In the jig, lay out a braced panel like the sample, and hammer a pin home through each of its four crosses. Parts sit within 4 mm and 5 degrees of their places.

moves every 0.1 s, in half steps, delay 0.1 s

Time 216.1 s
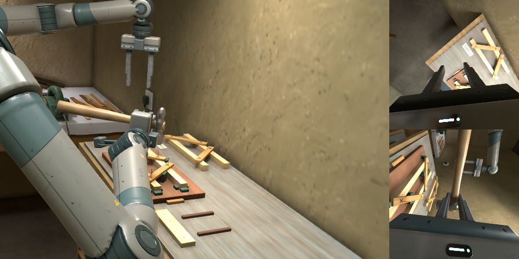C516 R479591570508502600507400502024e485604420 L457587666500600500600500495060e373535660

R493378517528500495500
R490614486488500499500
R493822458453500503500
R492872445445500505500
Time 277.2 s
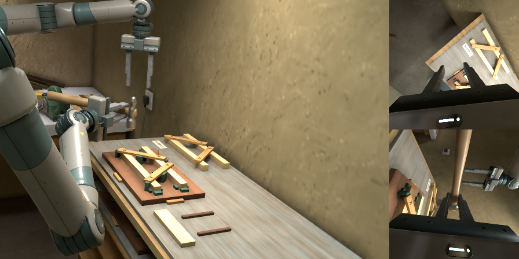C516 R453597621538503592506400501024e450630484 L457587667500600500600500495060e373534660

R568482480500522503500
R590478473500528503500
R606474468499534504500
R608474466498534503500
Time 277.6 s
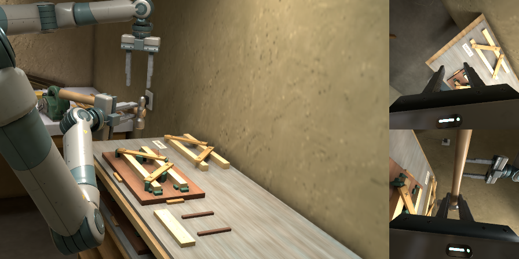C516 R462595619547504588507400501024e449630485 L457587667500600500600500495060e373534660

R599476468498532503500
R576482473500524503500
R551486480502516501500
R529490487502510501500
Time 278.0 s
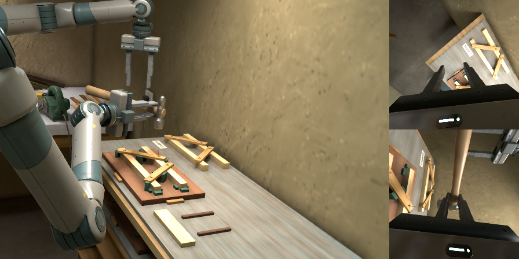C516 R479592614562506579509400501024e450629488 L457587667500600500600500495060e373534660

hold
hold
hold
hold
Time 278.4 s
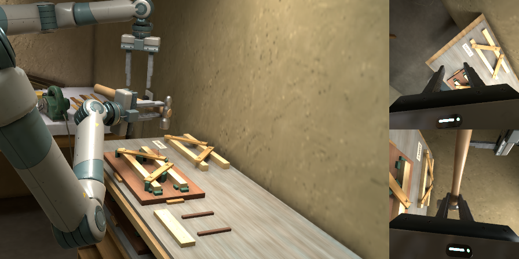C516 R482591613565507576510400500024e449628488 L457587667500600500600500495060e373534660

R514354515519500484500e542460555
R523260526529500474500e565428591
R512374514515500486500e537462548
R488612489486500512500e477526464
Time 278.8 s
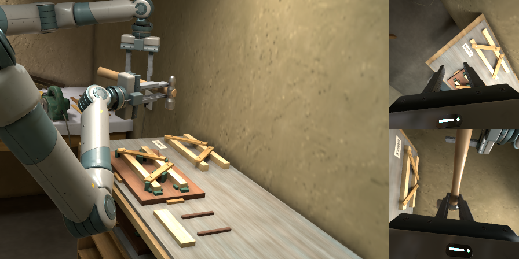C516 R485570616565495576502400492024e454624494 L457587667500600500600500495060e373534660

R472820467464500533500e429576393
R466868458459500537500e422576385
R483662476481500516500
R503396502511500491500
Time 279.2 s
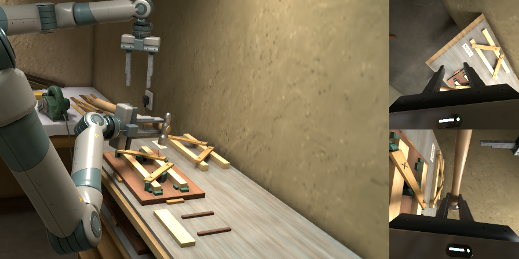C516 R482610613564515575515401507024e448630485 L457587666500600500600500495060e373534660

R525208523532500476500e567434599
R530130534544500465500e586408628
R509326511522500483500
R486592482491500509500
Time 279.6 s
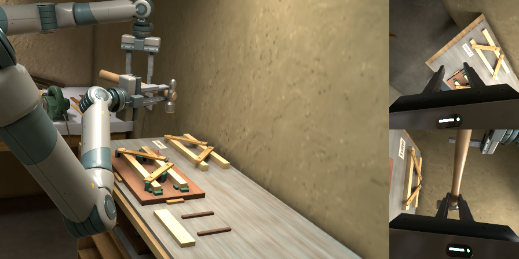C516 R485572617565497576503400493024e454624494 L457587667500600500600500495060e373534660

R469812461466500530500e430576391
R465866456458500534500
R482662477481500516500
R504396505511500491500e523478533
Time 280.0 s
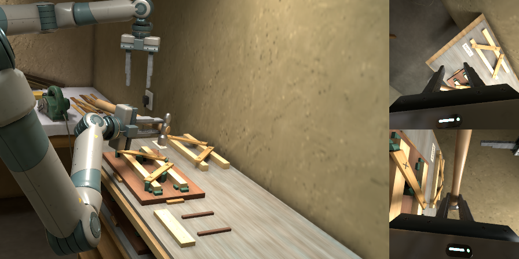C516 R482610612564515575515401507025e448631485 L457587666500600500600500495060e373534660

R524208525532500476500e568434600
R531130532544500465500e586408628
R510326510522500483500e540458558
R487590481491500509500e477526464
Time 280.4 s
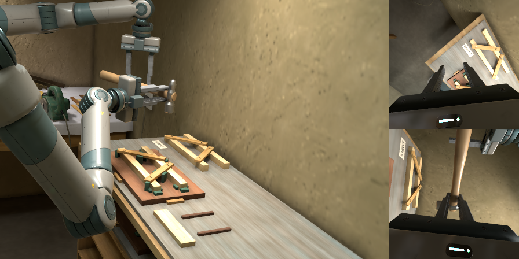C516 R485573617565496576503400493024e454624494 L457587667500600500600500495060e373534660

R469810461466500530500e429574393
R465866456457500536500e422574385
R482662477481500516500e464530450
R504396505511500491500e523478533
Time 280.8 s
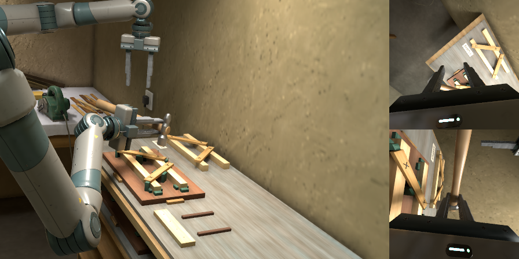C516 R482611612564515575515401507025e448631485 L457587666500600500600500495060e373534660

R524210525532500476500e567434599
R531130532544500465500e583410628
R510326510522500483500e537460558
R487590481491500509500e476526465
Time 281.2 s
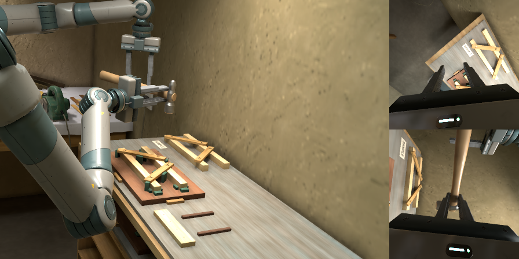C516 R485573617565497576503400493024e454624494 L457587667500600500600500495060e373534660

R471810462466500530500e429574393
R467866457457500536500e422572385
R482662477481500516500e466530451
R504396505511500491500e523480533
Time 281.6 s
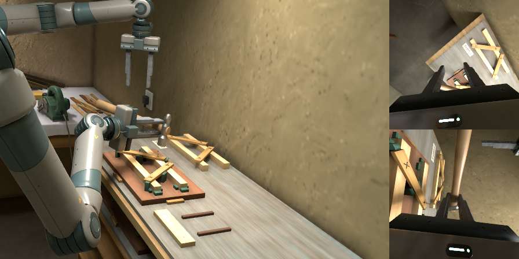C516 R482611612564515575515401507025e448631484 L457587666500600500600500495060e373534660

R523210523532502476500e568436600
R531130532544500465500
R510326510522500483500
R487590481491500509500
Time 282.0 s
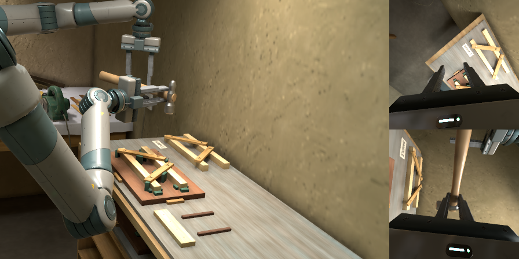C516 R485573617565497576503400493024e454624494 L457587667500600500600500495060e373534660

R469810461466500530500e429574393
R465864456459500537500e424572387
R482662477481500516500e469528451
R504396505511500491500e524478532
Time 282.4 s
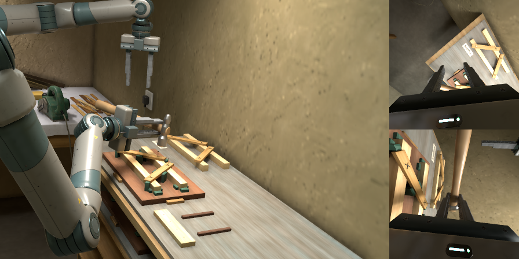C516 R482611612564515575515401507025e447631484 L457587666500600500600500495060e373534660

R525214523532502476500e567436599
R533130533544500465500e583412628
R510326510522500483500e539460560
R486590482491500509500e477524464
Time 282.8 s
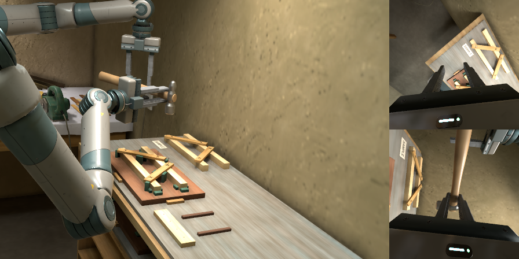C516 R485573617565497576503400493024e454625494 L457587667500600500600500495060e373534660

R469810461466500530500e429572393
R465864456457500536500e421572387
R482662477481500516500e466530451
R504396505511500491500e523480533
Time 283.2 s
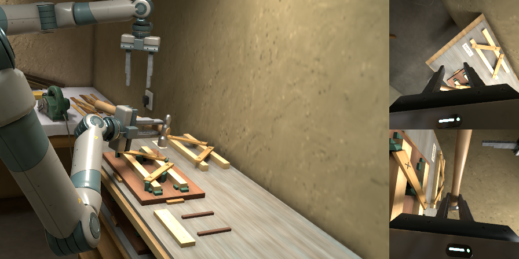C516 R482611612564515575515401507025e447631484 L457587666500600500600500495060e373534660

R525214523532500476500e568436598
R531130532544500465500e583412628
R510326510522500483500e537458558
R487590481491500509500e476524465
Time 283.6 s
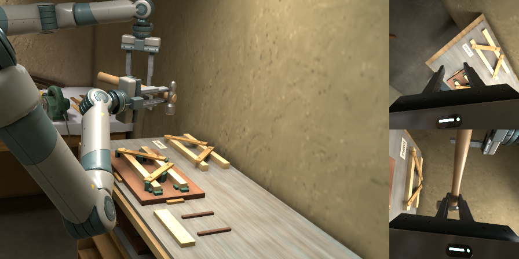C516 R485574617565497576503400493024e454625493 L457587667500600500600500495060e373534660

R471810462466500530500e428572394
R467866457457500536500e423572388
R482662477481500516500e466530451
R502420501507500493500e517484524
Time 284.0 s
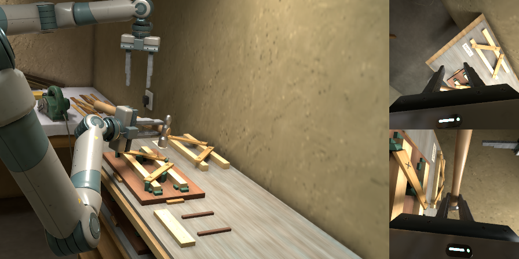C516 R482611613564515575515401507025e447631484 L457587666500600500600500495060e373534660

R510354507514502490500e534472549
R510360510e527474544
R502430501509500494500e514488522
hold
